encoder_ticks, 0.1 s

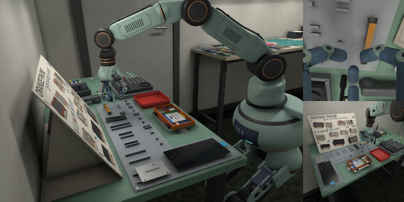R joints 20 37 62 4 69 3, 574 -210 45, 0 -1 -100, 91 -41 1, 23, tips 0 -19 133, 17 10 132, -17 10 133. Torso joints 119. Base. Camera 739 673 394, -34 -86 -38, -92 38 -4
2279,2467,2755,2095,2837,2079,23,0,-19,133,17,10,132,-17,10,133,119,0,0,2048

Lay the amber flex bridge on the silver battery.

2298,2546,2619,2097,2896,2105,23,0,-19,133,17,10,132,-17,9,133,119,0,0,2048
